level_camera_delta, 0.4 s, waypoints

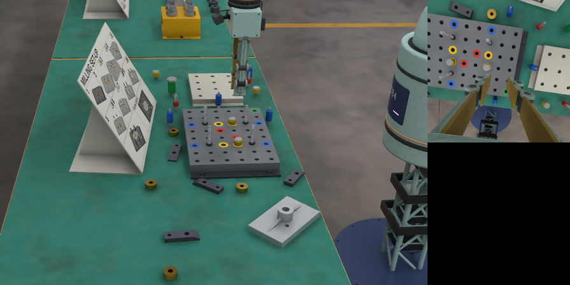R 99 775 1669, -1 100 0, -12 0 99, 42. Camera 904, 2 50 86, 100 -3 0

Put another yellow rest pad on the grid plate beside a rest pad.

R549523648500500499500
